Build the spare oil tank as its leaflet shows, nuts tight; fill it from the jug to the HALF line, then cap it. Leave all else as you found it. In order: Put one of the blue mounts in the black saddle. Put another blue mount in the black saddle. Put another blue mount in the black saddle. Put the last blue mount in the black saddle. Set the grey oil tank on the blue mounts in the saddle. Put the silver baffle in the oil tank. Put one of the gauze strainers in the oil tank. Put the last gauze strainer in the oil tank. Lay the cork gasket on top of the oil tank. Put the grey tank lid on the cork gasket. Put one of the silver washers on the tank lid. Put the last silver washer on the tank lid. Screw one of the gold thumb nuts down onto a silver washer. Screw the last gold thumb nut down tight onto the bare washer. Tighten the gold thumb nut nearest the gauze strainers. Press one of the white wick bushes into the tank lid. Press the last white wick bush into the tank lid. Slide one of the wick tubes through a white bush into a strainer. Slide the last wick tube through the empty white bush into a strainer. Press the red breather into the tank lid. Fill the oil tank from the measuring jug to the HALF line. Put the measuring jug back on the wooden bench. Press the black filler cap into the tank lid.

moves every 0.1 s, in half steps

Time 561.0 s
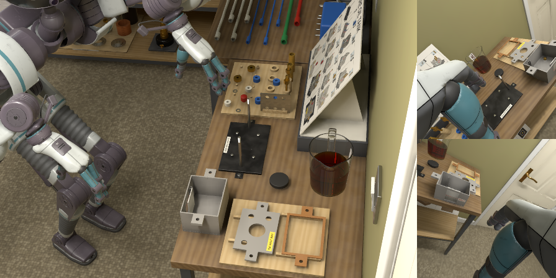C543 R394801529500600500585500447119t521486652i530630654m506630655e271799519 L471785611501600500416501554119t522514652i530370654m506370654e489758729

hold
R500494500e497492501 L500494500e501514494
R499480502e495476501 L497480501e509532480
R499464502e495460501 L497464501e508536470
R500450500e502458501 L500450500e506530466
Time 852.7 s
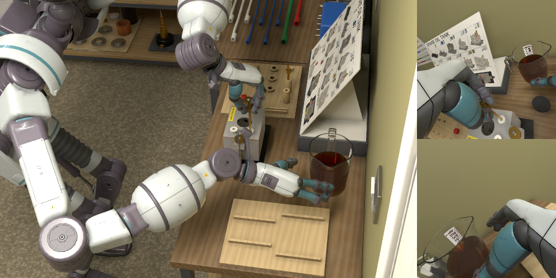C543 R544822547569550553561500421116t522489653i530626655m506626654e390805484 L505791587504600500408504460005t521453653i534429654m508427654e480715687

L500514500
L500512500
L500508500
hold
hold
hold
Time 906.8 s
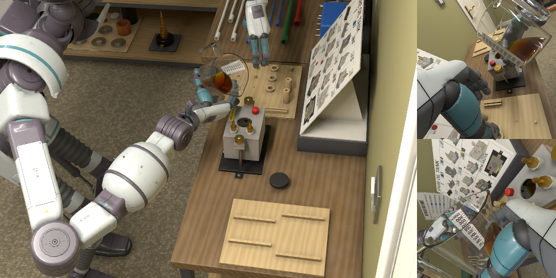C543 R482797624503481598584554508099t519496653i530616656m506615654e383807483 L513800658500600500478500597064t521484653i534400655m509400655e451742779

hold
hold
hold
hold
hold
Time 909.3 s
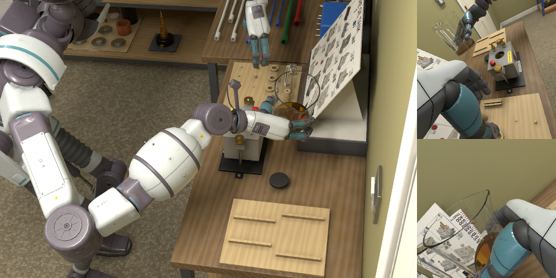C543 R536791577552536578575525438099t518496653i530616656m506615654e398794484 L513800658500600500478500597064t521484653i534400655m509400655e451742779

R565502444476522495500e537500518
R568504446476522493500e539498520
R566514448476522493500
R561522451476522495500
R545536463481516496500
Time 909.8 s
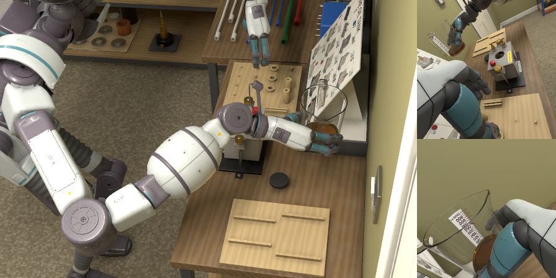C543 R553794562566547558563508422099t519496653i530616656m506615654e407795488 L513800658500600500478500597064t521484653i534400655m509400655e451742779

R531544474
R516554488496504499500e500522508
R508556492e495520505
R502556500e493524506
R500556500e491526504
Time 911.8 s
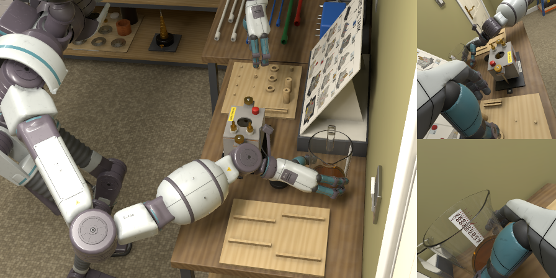C543 R558831558569549553559503419099t519496653i530616656m506615654e405811494 L513800658500600500478500597064t521484653i534400655m509400655e451741779

hold
R504506499502498498500
R506514499
R505518497502498498500
R502514500t503532501i499483501m500488499
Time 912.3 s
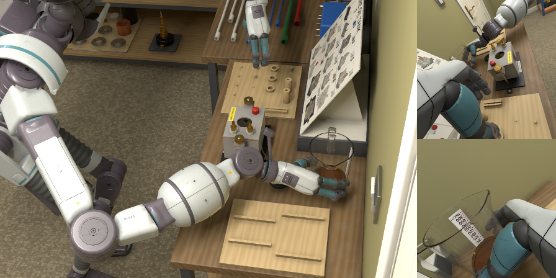C543 R559833558569548554560503420099t519496653i530616656m506615654e405812495 L513800658500600500478500597064t521484653i534400655m509400655e451741779

Rt501511502i500494501m500496500
Rt499500500i500501500m500501500
R500506500t499500500
Rt499500500i499500500m500501500
Ri500500501
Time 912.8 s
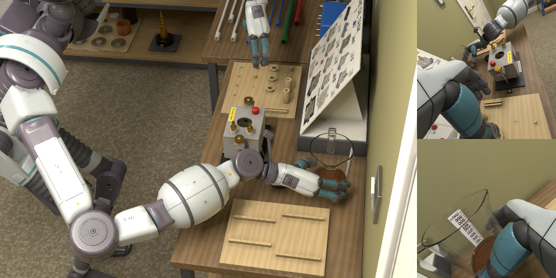C543 R559834558569548554560502420104t519493653i530618655m506616654e404813495 L513799658500600500478500597064t521484653i534400655m509400655e451741779

Rt500498500i500502500m500503500
Rt501494499i500507499m500508500
Rt502493499i500510498m500513501
Rt503494498i500511497m500510500
Rt502499500i500507497
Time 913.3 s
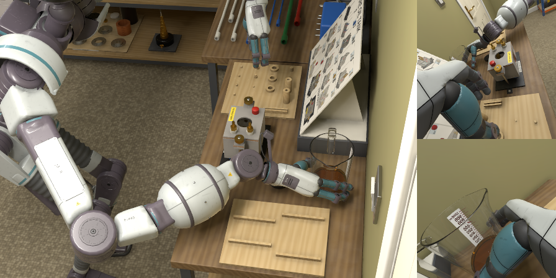C543 R559835558569548554560503420119t520484651i530630653m506629655e404813495 L513799658500600500478500597064t521484653i534400655m509400655e451741779

hold
Ri500499501
Rt501501500
Rt501501500
Ri500497501
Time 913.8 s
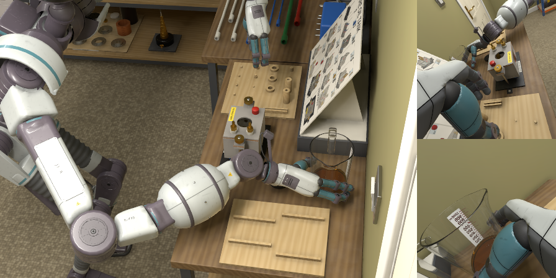C543 R559835558569548554560503420119t522487652i530631653m506630654e404813495 L513799658500600500478500597064t521484653i534400655m509400655e451741779

Rt500499500
hold
hold
Ri500502499
Rt500502501i500503499
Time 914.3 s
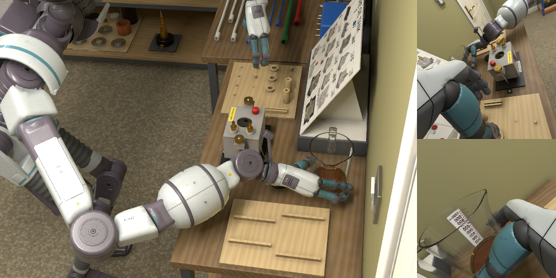C543 R559834558569548554560503420119t522484651i530627654m506630654e404813495 L513799658500600500478500597064t521484653i534400655m509400655e451741779

Rt500503501
Ri500504499
hold
hold
Ri500499500
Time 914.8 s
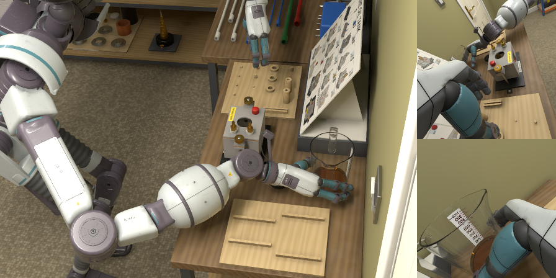C543 R559834558569548554560503420119t522486652i530631653m506630654e404813495 L513799658500600500478500597064t521484653i534400655m509400655e451741779

Rt499501500
R502502498
hold
Rt500499500
hold
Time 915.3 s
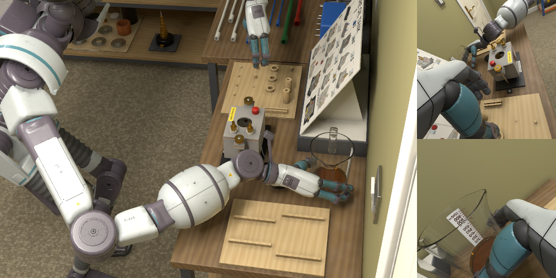C543 R559835558569548554560503420119t521487652i530629653m506630654e404813495 L513799658500600500478500597064t521484653i534400655m509400655e451741779

hold
hold
hold
R482488486
R463474472
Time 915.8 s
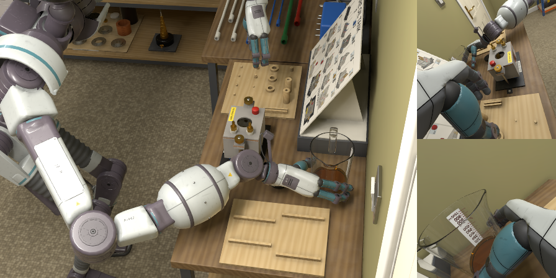C543 R559835558569548554560503420119t521486652i530630653m506630654e403813494 L513799658500600500478500597064t521484653i534400655m509400655e451741779

R450464462e454468459
R450462462e454462459
R450454460e451458458
R447444459e447454459
R443432456e443446458
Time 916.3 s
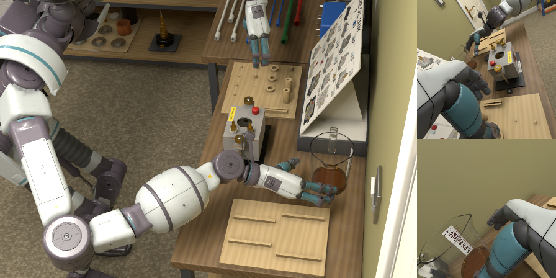C543 R545823547570548554560503420119t521486652i530630653m506630654e391804484 L513800658500600500478500597064t521484653i534400655m509400655e451742779

R440420454e439438458
R440416454e438436461
R443414458498498500500t500502500i500494501m500497500e441438466
R457420473495496503500t500505501i500490501m500494500e459442474
R473428492489492507500t500507501i500489501m500491500e482448484
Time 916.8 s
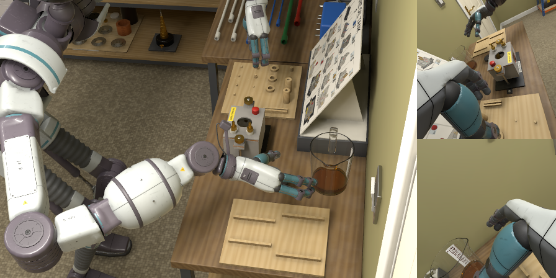C543 R530803536569549553560502420116t521489652i530623654m506627654e376788474 L513799658500600500478500597064t521484653i534400655m509400655e451742779

R490452510480484511500t500509501i500490500m500490500
R497474523471476517500t500510500i500490500m500490500
R500490529468472520500t500511500i500489500m500489500
R499490533466472520500t500511500i500489500m500489500
R497492533465472518500t500511500i500494500m500489500
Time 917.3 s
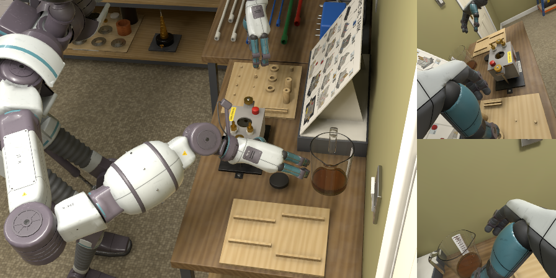C543 R528796542551569551575493434083t521505653i530606654m506610654e381780474 L513800658500600500478500597064t521484653i534400655m509400655e451741779

R498490535465474518500t500511500i500495500m500490500
R499492533466474520500t500504500i500495500m500495500
R500492537466472520500t500504500i500496500m500496500e553472515
R500494535463472519500t500503500e555472518
R499496533463474519500i500498500e555470518
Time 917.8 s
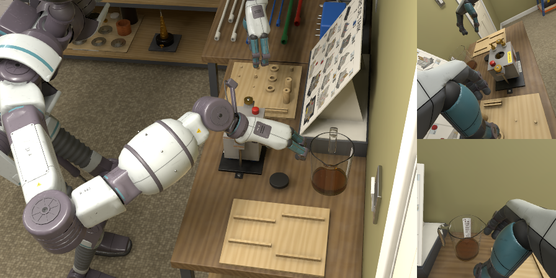C543 R527795550527590535590489458064t521515653i530599654m506600654e394774478 L513799658500600501478500597064t521484653i534400655m509400655e451741779

R499500533466474520500t501512499i500491499m500496499 Le498496500
R499500531466474520500t500501500i500501500m500499500
R500502529466472520500i500503500
R500510529465474518500
R499522531473478514500
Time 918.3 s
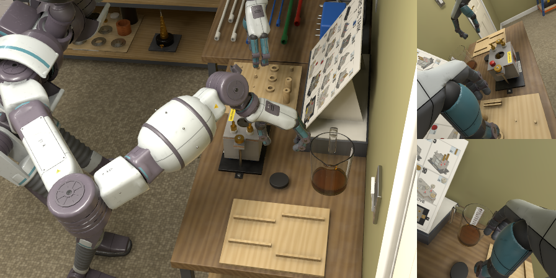C543 R525796557506599510598496483060t521518653i530598654m506598654e408768484 L513799658500600501478500597064t521484653i534400655m509400655e450741779

R497540531480484511500
R497562521489492507500
R497582513e500526502
R499592504
R500592500
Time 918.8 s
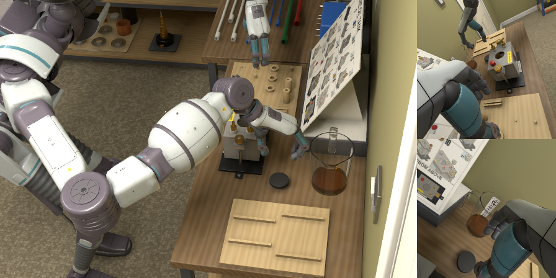C543 R525813561500600500600500490061t521517653i530599654m506598654e412772487 L513799658500600500478500597064t521484653i534400655m509400655e450741779

R500594500
R500586500e492534500
R500560500e494520499
R500530500
R500510500
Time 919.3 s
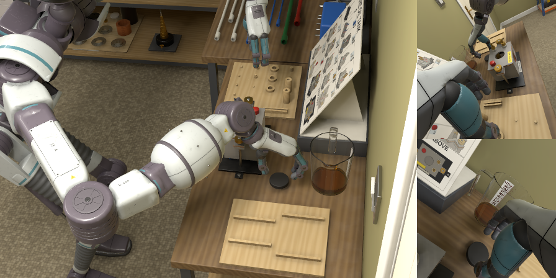C543 R525830561500600500599500490061t521517653i530599654m506598654e411779487 L513799658500600500478500597064t521484653i534400655m509400655e450741779

R498506500
hold
R500500500
hold
hold
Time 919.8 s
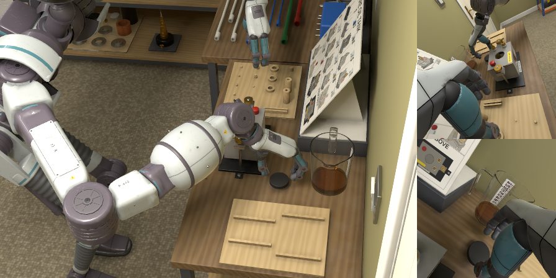C543 R525831561500600501599500490061t521517653i530599654m506598654e410780487 L513799658500600500478500597064t521484653i534400655m509400655e450741779

hold
hold
R498514500
R498528500498500500500
R498536500
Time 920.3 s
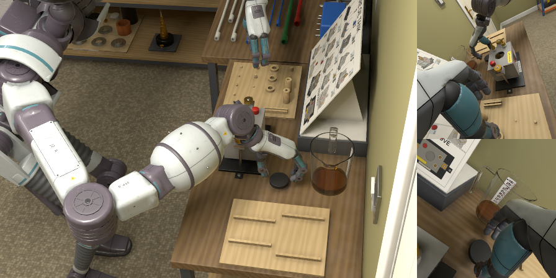C543 R524833561500600500599500490061t521517653i530599654m506598654e410781487 L513799658500600500478500597064t521484653i534400655m509400655e450741779

R500532500
R500524500
R500512500
R500504500
hold
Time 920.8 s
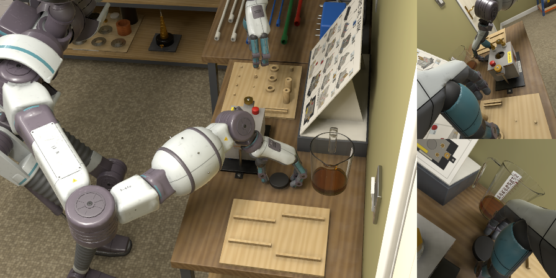C543 R524839561500600500599500490061t521517653i530599654m506598654e410783487 L513799658500600500478500597064t521484653i534400655m509400655e450741779

Rt500502500i500498500m500499500
Rt500505500i500495500m500496500
Rt500505500
Rt500505500i500496500m500496500
Rt500504500i500496500m500496500
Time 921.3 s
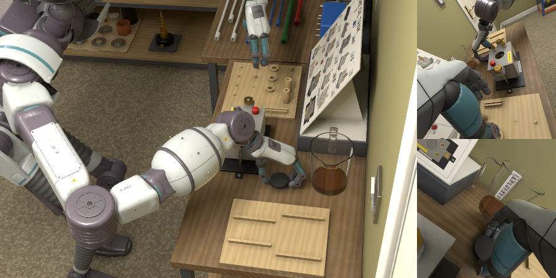C543 R524839561500600500599500490053t521521653i530594654m506594654e410783487 L513799658500600500478500597064t521484653i534400655m509400655e450741779

Rt500499500i500501500m500496500
Rm500496500
Rt500501500i500499500m500501500
Rt500509499i500495500m499500500
Rt501515498i500491499m500498499
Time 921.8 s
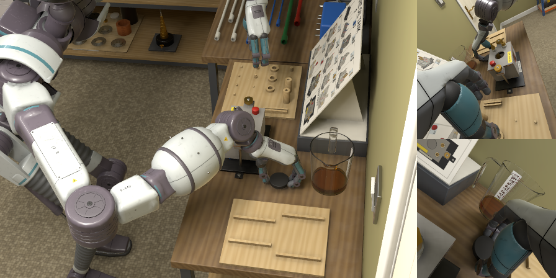C543 R524839561500600500599500490051t521522653i530594654m506592654e410783487 L513799658500600500478500597064t521484653i534400655m509400655e450741779

R500496500t501517497i500489498m500495499
R500474500
R500454500t501515498i500488498m500494499e503476497
R500458500
R500478500
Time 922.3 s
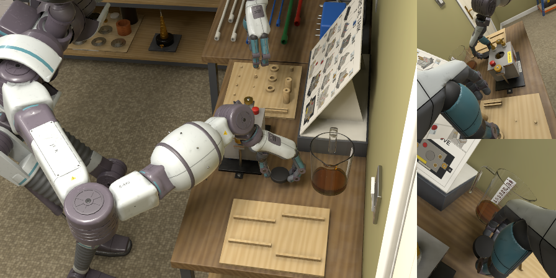C543 R524832561500600500599500490046t521524653i530592654m506590654e411780487 L513799658500600500478500597064t521484653i534400655m509400655e450741779

R500494500t501516497
hold
hold
hold
hold
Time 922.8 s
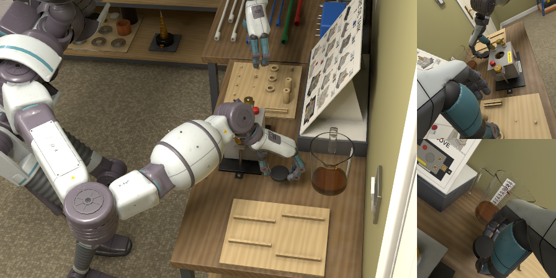C543 R524831561500600500599500490046t521525653i530592654m506590654e411780487 L513799658500600500478500597064t521484653i534400655m509400655e450741779

hold
hold
R500500502
hold
hold
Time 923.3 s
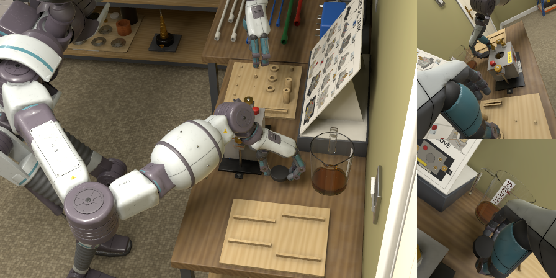C543 R524831562500600500599500490046t521525653i530592654m506590654e411780487 L513799658500600500478500597064t521484653i534400655m509400655e450741779

hold
R498454500
R498408500
R498378502e508448498
R495386507e510446500
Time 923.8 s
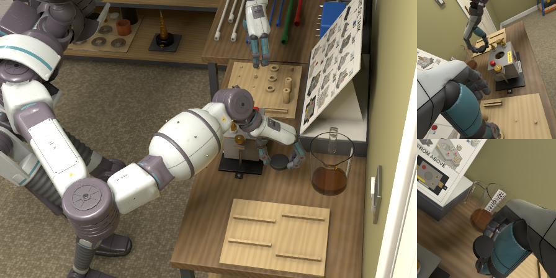C543 R524817562500600500599500490046t521525653i530592654m506590654e412774486 L513799658500600500478500597064t521484653i534400655m509400655e450741779

R483396526500502500500
R468416550502504498500
R455442574501504496500
R445466591501506496500e529484518
R440482598501506496500e537486526
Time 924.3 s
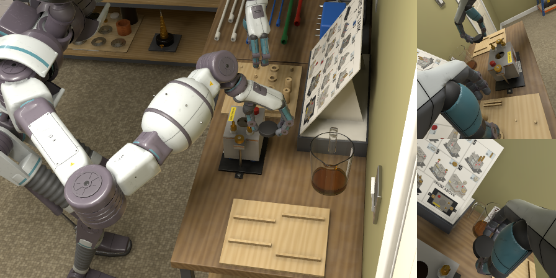C543 R517798573503600501599497487046t521525653i530592654m506590654e416767489 L513799658500600500478500597064t521484653i534400655m509400655e450741779

R440486598501506496500t502515497e539490528
R442502595501506496500e544500533
R446520586501506496500e545508537
R461550562e531524526
R479568535e513532513
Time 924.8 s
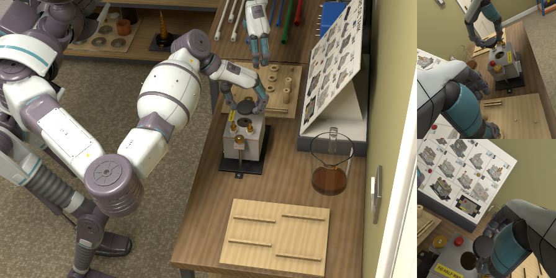C543 R502799597508600501598492482046t522525653i530592654m506590654e426768496 L513800658500600500478500597064t521484653i534400655m509400655e450741779

R492560512500500502500
R498532502
R500510500
hold
R500500500
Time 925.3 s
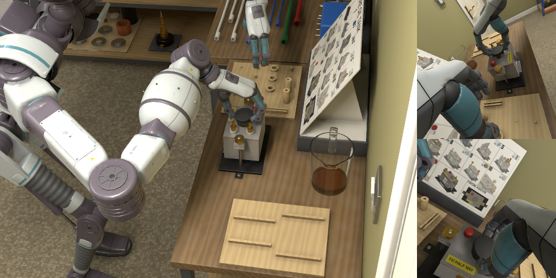C543 R501809599508600501598493481047t521524653i530592654m506590654e426772497 L513799658500600500478500597064t521484653i534400655m509400655e450740779

hold
hold
hold
R500508500499502504500
R502512500498502509500
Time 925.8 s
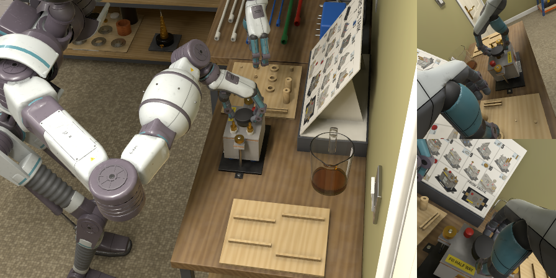C543 R501809599507600501598494481048t521523653i530593654m506590654e426772497 L513799658500600500478500597064t521484653i534400655m509400655e450740779

R504512499498500509500
R502508500
R500510500500500502500
R500512500
hold
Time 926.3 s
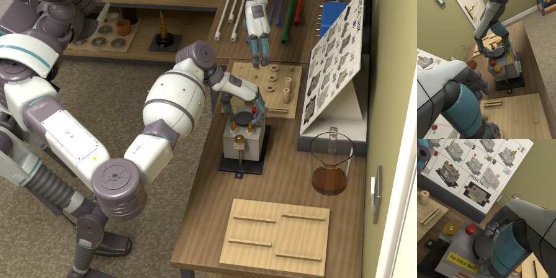C543 R501812599502600500598498481048t522523653i530593654m506590654e427773498 L513799658500600500478500597064t521484653i534400655m509400655e450740779

hold
R500502500
hold
hold
Rt501510499i499493499m500497499
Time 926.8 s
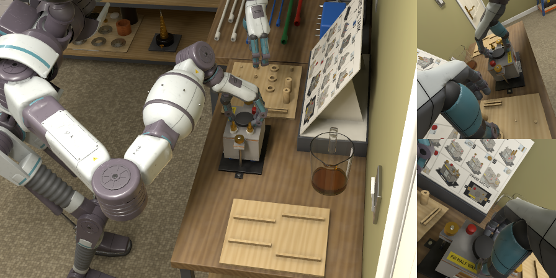C543 R501812599502600500598498481048t521523653i530593654m506590654e427773498 L513799658500600500478500597064t521484653i534400655m509400655e450740779

Rt500502500i500499500m500499500
Rt500499500i500501500m500501500
hold
Rt500499500m500501500
Rt500498500i500501500
